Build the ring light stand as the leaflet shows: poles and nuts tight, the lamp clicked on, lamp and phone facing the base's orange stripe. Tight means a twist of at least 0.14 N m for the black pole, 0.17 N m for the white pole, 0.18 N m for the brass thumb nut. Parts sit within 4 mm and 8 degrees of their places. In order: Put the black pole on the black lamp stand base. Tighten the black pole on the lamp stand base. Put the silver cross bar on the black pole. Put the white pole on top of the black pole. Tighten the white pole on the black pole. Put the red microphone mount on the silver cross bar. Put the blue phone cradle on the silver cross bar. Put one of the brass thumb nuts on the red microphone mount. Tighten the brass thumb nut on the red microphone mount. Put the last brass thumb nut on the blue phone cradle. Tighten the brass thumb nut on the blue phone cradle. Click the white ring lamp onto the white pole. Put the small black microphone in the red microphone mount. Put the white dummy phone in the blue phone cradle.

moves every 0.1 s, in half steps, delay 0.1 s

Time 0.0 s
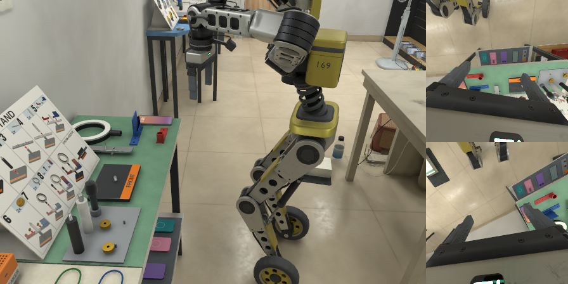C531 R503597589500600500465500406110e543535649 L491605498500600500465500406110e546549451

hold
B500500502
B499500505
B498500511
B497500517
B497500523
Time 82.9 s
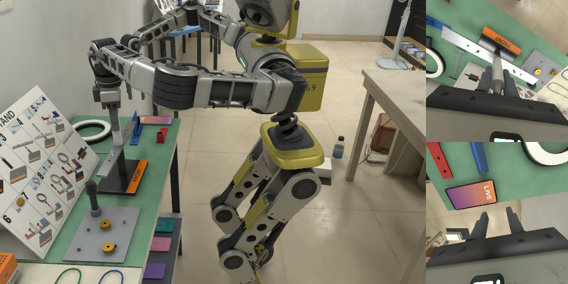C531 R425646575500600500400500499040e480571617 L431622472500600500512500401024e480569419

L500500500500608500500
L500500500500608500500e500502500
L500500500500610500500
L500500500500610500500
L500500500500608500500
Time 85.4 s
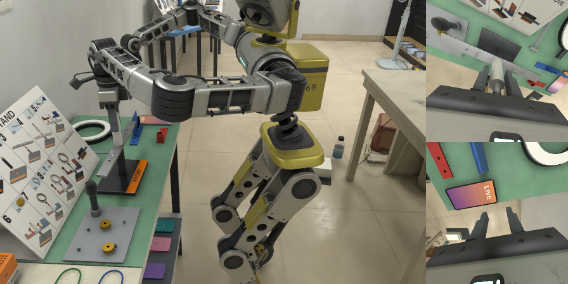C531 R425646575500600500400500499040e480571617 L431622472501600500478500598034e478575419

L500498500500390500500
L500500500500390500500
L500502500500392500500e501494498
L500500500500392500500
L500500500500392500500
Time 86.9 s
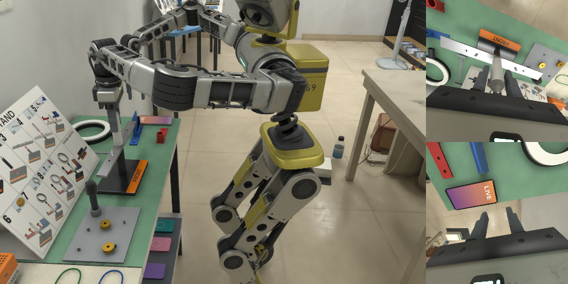C531 R425646575500600500400500499040e480571617 L431622472500600499516499401034e479569419

L500500500500390500500
L500500500500392500500
L500500500501392498500e503486502
L500500500501392498500
L500498500500392500500
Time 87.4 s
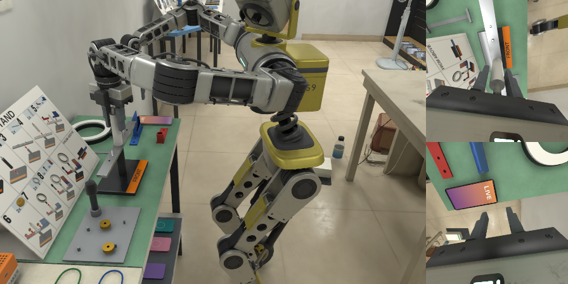C531 R425646575500600500400500499040e480571617 L431622472500600500593500464034e480566420

L500500500499392502500
L500500500500400500500
L500500500500438500500e503488502
L500500500500478500500
hold
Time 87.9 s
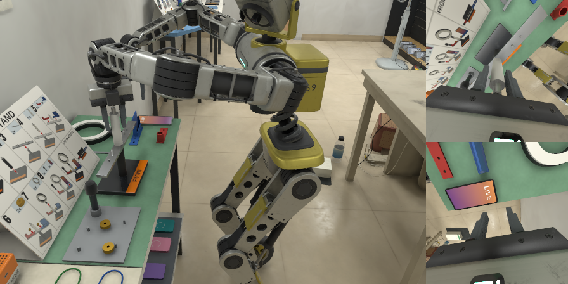C531 R425646575500600500400500499040e480571617 L431622472500600500591500541034e480564420

L500500500500500500500
hold
L500500500500508500487
L500500500500546500500
L500502500500586500500
L500502500500604500500
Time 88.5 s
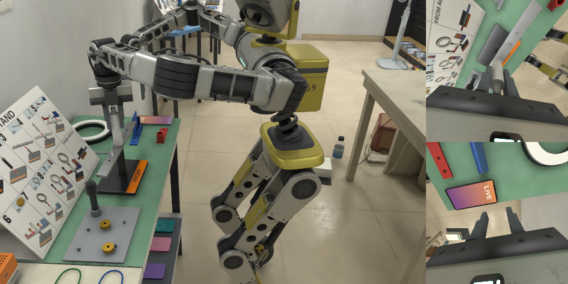C531 R425646575500600500400500499040e480571617 L431622472500600500598500518024e480564420

L500502500500608500500e500508497
L500502500500608500496
L500502500500608500500
L498502499500608500500e497512498
L498502499500608500500
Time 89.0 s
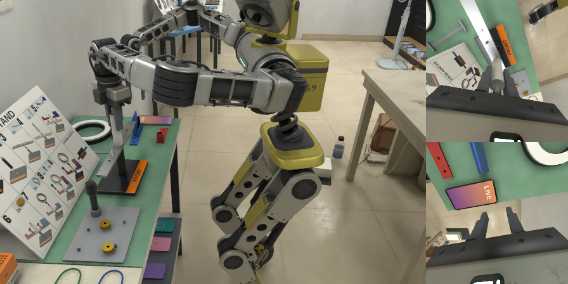C531 R425646575500600500400500499040e480571617 L431622472500600500567500426024e480567420

L500502500500608500500e498508499
L500502500500608500500
L500502500500608500500
L500502500500608500500e497508500
L500502500500610500500
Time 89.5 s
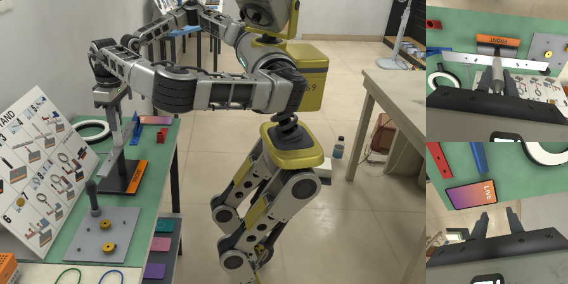C531 R425646575500600500400500499040e480571617 L431622472500600500472500404024e479570419

L500502500500610500500
L500502500500608500500e500504500
L500502500500608500500
L499502502500608500500
L500502500500608500500e501502498
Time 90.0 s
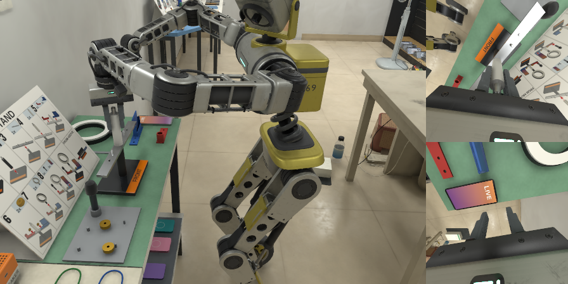C531 R425646575500600500400500499040e480571617 L431622472500600500403500475024e479572419

L500502500500608500500
L500502500500608500500
L500502500500608500500
L500502500500608500500e500502500
L500502500500608500500
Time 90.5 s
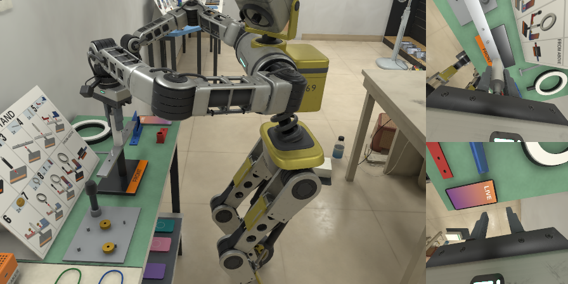C531 R425646575500600500400500499040e480571617 L431622472500600500428500570024e479574419

L500502500500608500500
L500502500500608500500
L500502500500608500500e501502498
L500502500500610500500
L500502500500602500500
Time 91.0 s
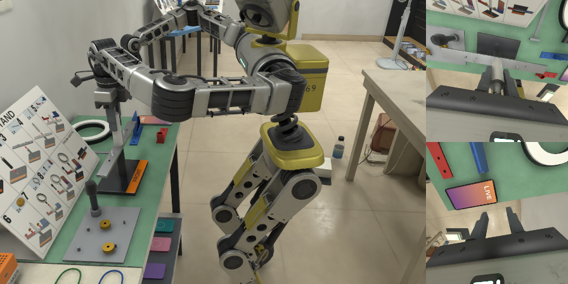C531 R425646575500600500400500499040e480572617 L431622472500600500522500597024e479575419

L500502500500564500500
L500500500500516500510
L500500500500458500500
L500500500500414500500e500494500
L500500500500396500500
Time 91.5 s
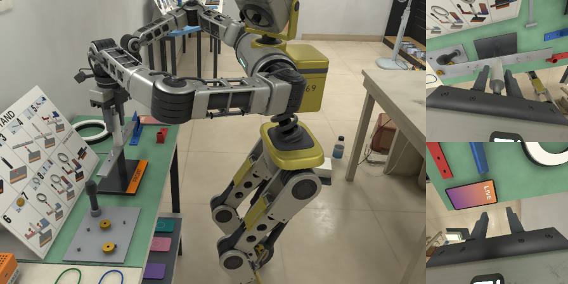C531 R425646575500600500400500499040e480572617 L431623472500600500537500593034e478576419

L500500500500392500500e501494498
L500500500500390500500
L500500500500392500500e503488500
L500500500500392500500
L500498500500392500500
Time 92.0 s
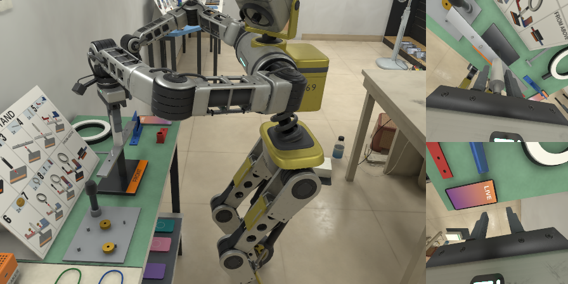C531 R425646575500600500400500499040e480571617 L431623472501600500440500580034e479574419

L500500500500392500500
L500500500500392500500e500494500
L500500500500392500500
L500500500500392500500
L500502500500390500500e502490501
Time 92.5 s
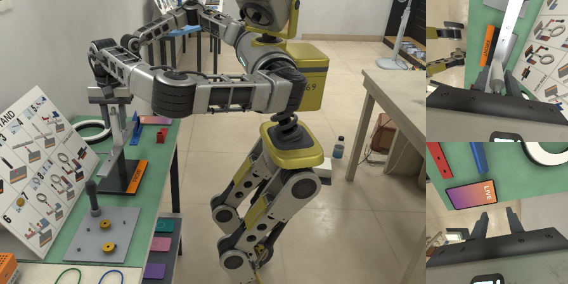C531 R425646575500600500400500499040e480571617 L431622472500600500400500501034e479573419

L500500500500390500500
L500498500500392500500
L500500500500392500500e502492501
L500500500500392500500
L500500500500392500500
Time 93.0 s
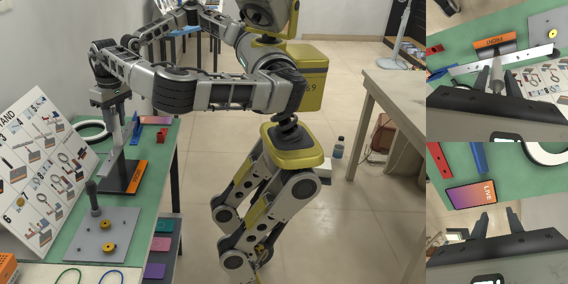C531 R425646575500600500400500499040e480571617 L431623472500600500457500410034e479571419

L500500500500392500500e502490501
L500500500500392500500
L500500500500392500500
L500500500502392501500e503488500
L500500500502392501500
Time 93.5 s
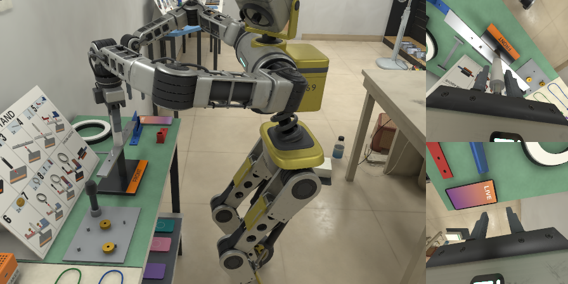C531 R425646575500600500400500499040e480571617 L431623472500600499555499417034e479569419

L500500500500392500500
L500500500501390498500e502488504
L500500500500390500500
L500498500500392500500
L500500500500400500500
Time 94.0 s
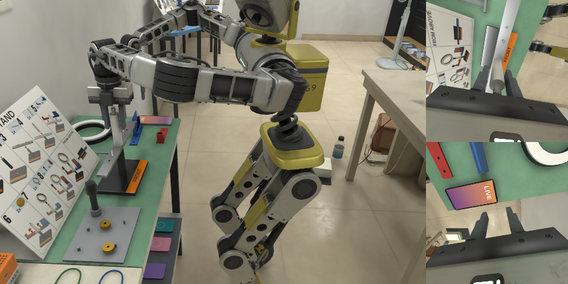C531 R425646575500600500400500499040e480571617 L431623472500600499600500505034e480565420

L500500500500438500500
L500500500500478500500
hold
hold
L500500500500546500487e501498498
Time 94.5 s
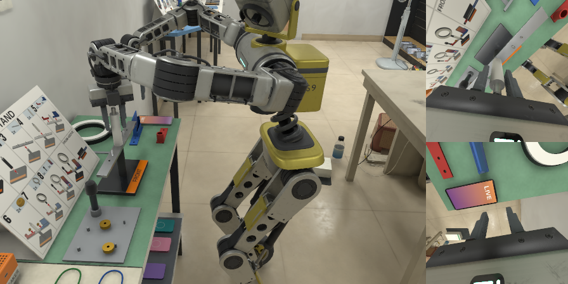C531 R425646575500600500400500499040e480571617 L431622472500600500591500542034e480565420

L500500500500592500500
L500500500500608500500
L500500500500608500500e500508497
L500500500500608500496
L500500500500608500500
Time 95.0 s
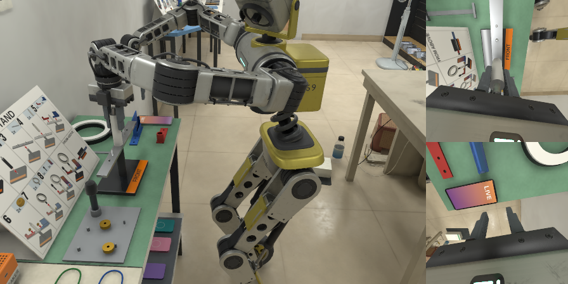C531 R425646575500600500400500499040e480571617 L431622472500600500595500469024e480566420

L500500500500608500500
L500500500500610500500e498508499
L500500500500610500500
L500500500500608500500
L500500500500608500500e497508500
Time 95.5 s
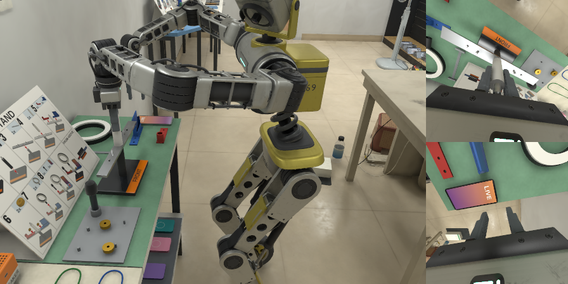C531 R425646575500600500400500499040e480571617 L431623472500600500512500401024e480569419

L500500500500608500500
L500500500500608500500e500502500
L500500500500608500500
L500500500500608500500
L500500500500610500500
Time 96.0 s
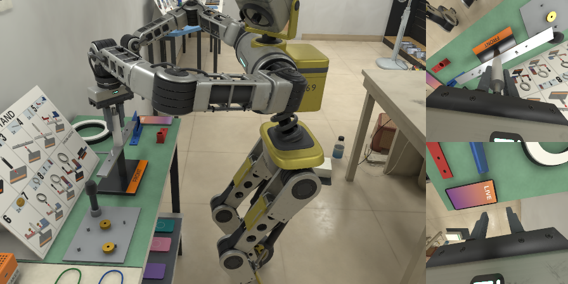C531 R425646575500600500400500499040e480571617 L431623472500600500421500438024e479571419

L500500500500610500500e501502498
L500500500500608500500
L500500500500608500500
L500500500500608500500
L500500500500608500500e501500498
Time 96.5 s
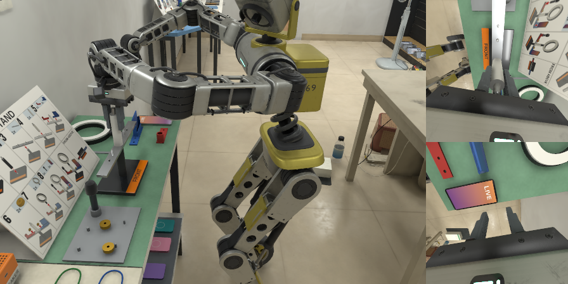C531 R425646575500600500400500499040e480571617 L431623472500600500407500536024e479573419

L500500500500608500500
L500500500500608500500
L500500500500610500500
L500500500500610500500e500502500
L500500500500608500500
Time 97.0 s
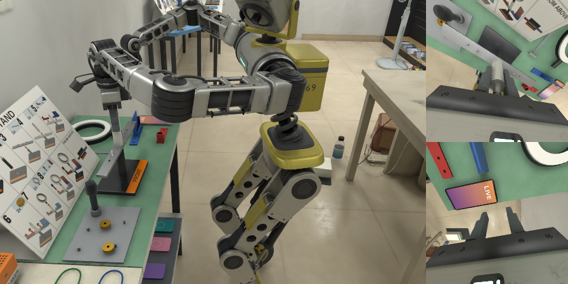C531 R425646575500600500400500499040e480571617 L431623472500600500483500599024e479575419

L500500500500608500500
L500500500500602500500
L500500500500564500500
L500500500500516500510
L500500500500462500500e500494500
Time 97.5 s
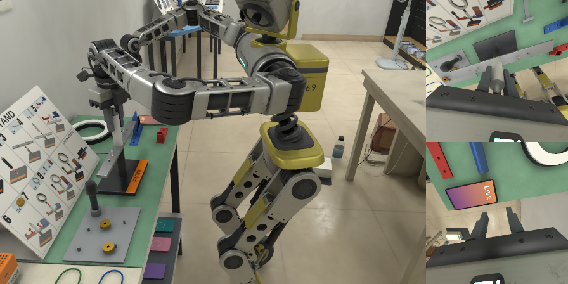C531 R425646575500600500400500499040e480571617 L431623472500600500558500582024e478577419

L500500500500420500500
L500500500500402500500e504490498
L500502500500400500500
L500498500500398500500
L500498500500398500500
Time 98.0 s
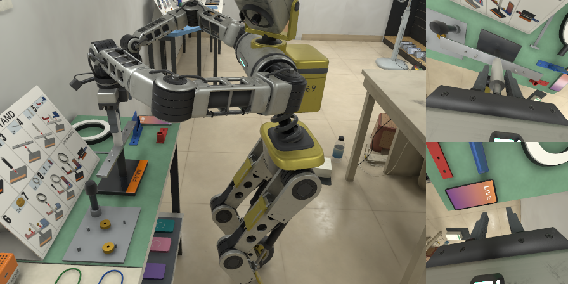C531 R425646575500600500400500499040e480572617 L431623472500600500484500599034e479575419

L500500500500400500500e500494500
L500500500500400500500
L500500500500400500500
L500502500500400500500e503490500
L500500500500398500500
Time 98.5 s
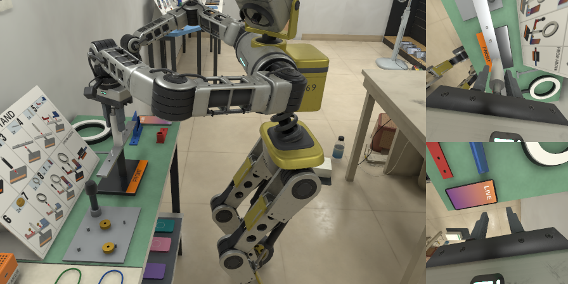C531 R425646575500600500400500499040e480571617 L431623472500600500410500544034e479574419

L500498500500398500500
L500500500500400500500
L500500500500400500500e500494500
L500500500500400500500
L500500500500398500500e503490500
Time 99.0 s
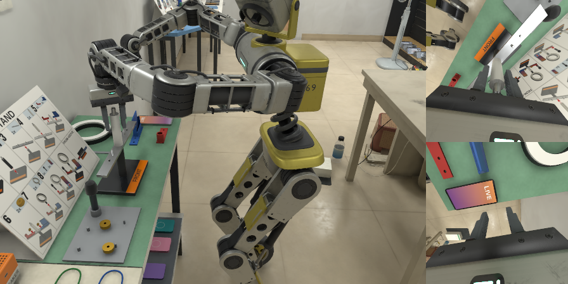C531 R425646575500600500400500499040e480571617 L431623472500600500413500452034e479572419

L500502500500398500500
L500500500500400500500
L500500500500400500500e502490501
L500500500500400500500
L500498500502398501500
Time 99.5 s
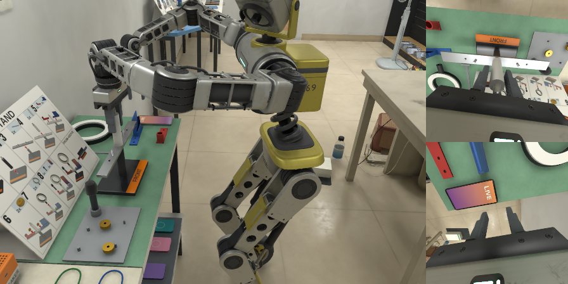C531 R425646575500600500400500499040e480571617 L431623472500600499489499401034e479570419

L500500500502406501500
L500500500500442500500e502492501
L500500500501480498500
hold
L500500500500500500500
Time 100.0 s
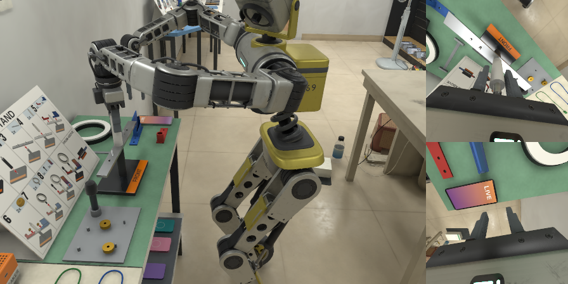C531 R425646575500600500400500499040e480571617 L431623472500600500543500410034e480569419

hold
hold
L500500500500546500466
L500500500500590500500
L500502500500606500500e498508499
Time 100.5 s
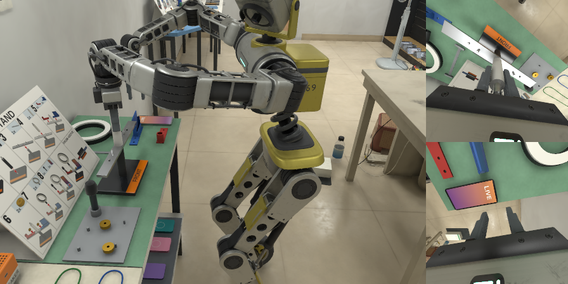C531 R425646575500600500400500499040e480571617 L431623472500600500521500402024e480569419

L500502500500608500500
L500502500500608500500
L500502500500606500500e500504500
L500502500500606500500
L500502500500608500500
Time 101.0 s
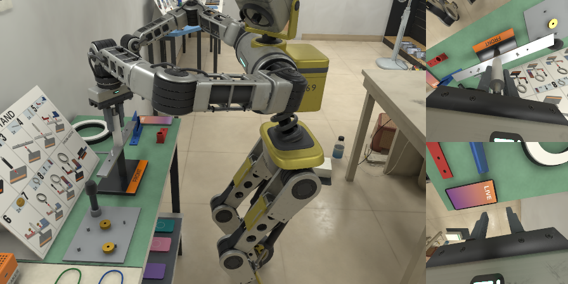C531 R425646575500600500400500499040e480571617 L431623472500600500428500430024e479571419

L500502500500608500500
L500502500500606500500e497506500
L500502500500606500500
L500502500500608500500
L500502500500608500500e499504502
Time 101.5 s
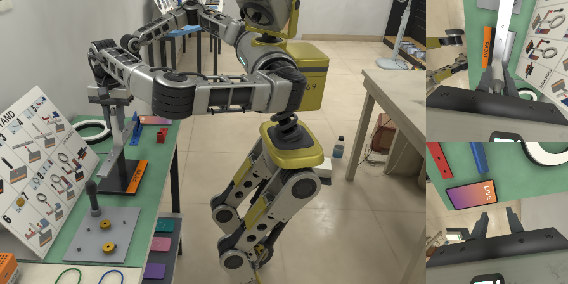C531 R425646575500600500400500499040e480571617 L431623472500600500403500524024e479573419

L500502500500608500500
L500502500500608500500
L500502500500606500500e500502500
L500502500500606500500
L500502500500608500500
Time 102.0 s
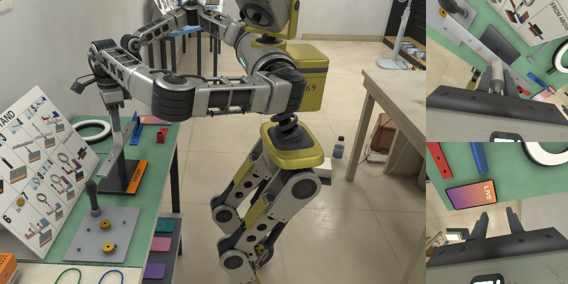C531 R425646575500600500400500499040e480571617 L431623472500600500469500595024e479575419

L500502500500612500500e501502498
L500502500500604500500
L500502500500566500500
L500502500500526500500
hold
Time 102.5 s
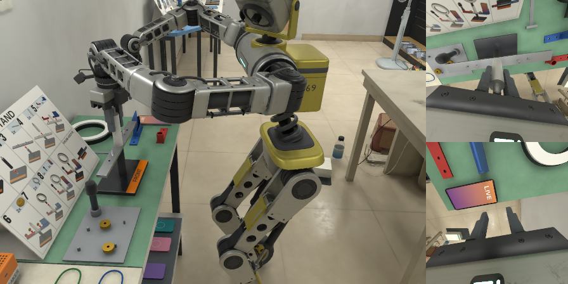C531 R425646575500600500400500499040e480571617 L431623472500600500544500590024e478576419

hold
L501500498500504500526
hold
L500500500
hold
hold
